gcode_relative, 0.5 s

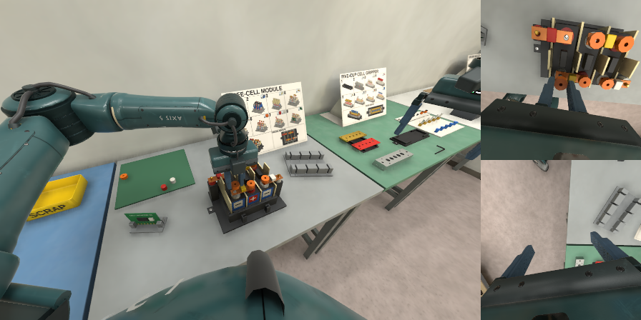R 451 -387 297, -1 -1 -100, 71 70 -1, 110. L 409 54 150, 0 -1 -100, 41 -91 1, 25. Base. Camera 113 8 497, 75 8 -66, 10 -99 0

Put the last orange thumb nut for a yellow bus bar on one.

T2 G91 G1 X0.3 Y-0.4 Z-15.6 A0.5 B0.0 C0.1 S0.3
